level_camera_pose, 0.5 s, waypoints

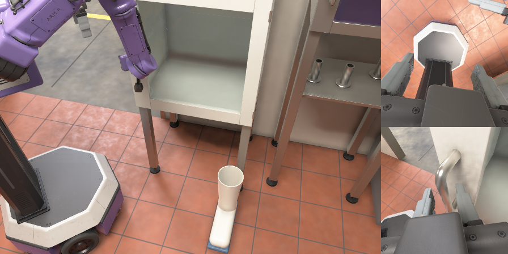R -230 659 981, -35 45 82, 92 0 39, 36. L -364 526 968, 1 100 0, 46 0 -89, 94. Camera 1449, -1 72 69, 100 2 0
R442665495465545582592500539036 L409632492501600500546500411094

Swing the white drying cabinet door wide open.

R442666497465545582592500539000
